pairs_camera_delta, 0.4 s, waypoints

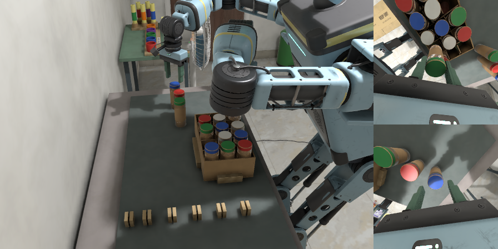R -50 -195 1303, 3 81 58, -77 -36 53, 58. L 164 -103 1052, 4 81 58, -77 -35 54, 43. Base. Camera 752, -3 -81 -58

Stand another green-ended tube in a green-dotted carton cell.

R: position x=+0 y=+0 z=+0 | L: position x=+0 y=+11 z=+8 rotation rx=+0.1 ry=+0.0 rz=+0.1 grip=-5
